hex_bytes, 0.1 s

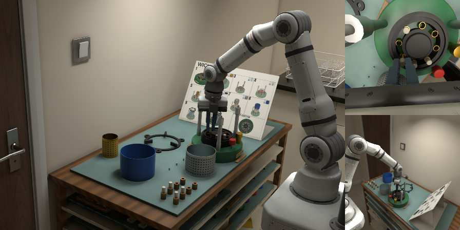R 185 681 1631, 0 100 1, 100 0 4, 11. Base. Camera 815, 2 36 93, 100 -5 0

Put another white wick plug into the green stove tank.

7F97FE81C800800800EF0800800800
